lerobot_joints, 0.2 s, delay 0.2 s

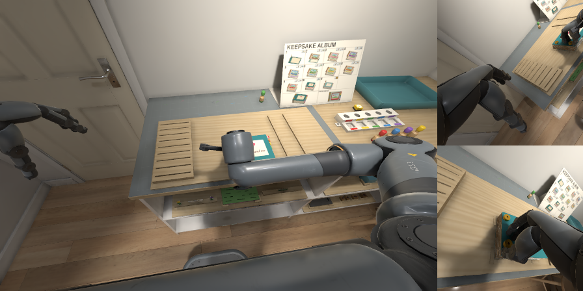R joints 47 58 -74 137 24 -100 111, 454 -113 75, 0 1 -100, 91 -42 -1, 30, tips 17 25 123, 26 73 125, 6 69 124, -13 40 66. L joints 67 146 -64 136 -48 46 164, 373 294 307, 0 1 -100, -94 34 0, 96, tips 17 13 122, 29 -106 123, 6 -107 125, -18 -107 121. Torso joints 676. Base. Head -8 52. Camera 125 -10 574, 61 -9 -79, -14 -99 0
{"right_j1.pos": 47.0, "right_j2.pos": 57.7, "right_j3.pos": -74.0, "right_j4.pos": 137.1, "right_j5.pos": 24.3, "right_j6.pos": -99.7, "right_j7.pos": 111.2, "right_grip.pos": 31, "right_thumb_x.pos": 17.1, "right_thumb_y.pos": 24.7, "right_thumb_z.pos": 123.4, "right_index_x.pos": 25.9, "right_index_y.pos": 73.2, "right_index_z.pos": 124.6, "right_middle_x.pos": 5.6, "right_middle_y.pos": 68.6, "right_middle_z.pos": 124.2, "right_ring_x.pos": -13.1, "right_ring_y.pos": 40.3, "right_ring_z.pos": 65.8, "left_j1.pos": 66.7, "left_j2.pos": 145.7, "left_j3.pos": -64.1, "left_j4.pos": 136.3, "left_j5.pos": -48.3, "left_j6.pos": 45.9, "left_j7.pos": 163.7, "left_grip.pos": 100, "left_thumb_x.pos": 16.9, "left_thumb_y.pos": 12.7, "left_thumb_z.pos": 121.9, "left_index_x.pos": 29.1, "left_index_y.pos": -106.0, "left_index_z.pos": 123.5, "left_middle_x.pos": 5.6, "left_middle_y.pos": -107.0, "left_middle_z.pos": 124.6, "left_ring_x.pos": -18.0, "left_ring_y.pos": -107.0, "left_ring_z.pos": 121.0, "t1.pos": 676.0, "forward.pos": 0.0, "left.pos": 0.0, "turn_left.pos": 0.0, "pan.pos": -7.9, "tilt.pos": 51.9}

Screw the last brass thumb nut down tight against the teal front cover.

{"right_j1.pos": 46.3, "right_j2.pos": 70.4, "right_j3.pos": -74.5, "right_j4.pos": 141.0, "right_j5.pos": 23.0, "right_j6.pos": -74.1, "right_j7.pos": 87.9, "right_grip.pos": 29, "right_thumb_x.pos": 17.0, "right_thumb_y.pos": 25.1, "right_thumb_z.pos": 123.4, "right_index_x.pos": 25.9, "right_index_y.pos": 69.6, "right_index_z.pos": 124.6, "right_middle_x.pos": 5.6, "right_middle_y.pos": 68.9, "right_middle_z.pos": 124.3, "right_ring_x.pos": -13.2, "right_ring_y.pos": 40.3, "right_ring_z.pos": 66.7, "left_j1.pos": 66.8, "left_j2.pos": 145.8, "left_j3.pos": -64.0, "left_j4.pos": 136.3, "left_j5.pos": -48.3, "left_j6.pos": 46.0, "left_j7.pos": 163.7, "left_grip.pos": 100, "left_thumb_x.pos": 16.8, "left_thumb_y.pos": 12.6, "left_thumb_z.pos": 122.0, "left_index_x.pos": 29.1, "left_index_y.pos": -106.0, "left_index_z.pos": 123.5, "left_middle_x.pos": 5.6, "left_middle_y.pos": -106.9, "left_middle_z.pos": 124.6, "left_ring_x.pos": -18.0, "left_ring_y.pos": -107.0, "left_ring_z.pos": 121.0, "t1.pos": 675.1, "forward.pos": 0.0, "left.pos": 0.0, "turn_left.pos": 0.0, "pan.pos": -8.0, "tilt.pos": 51.9}
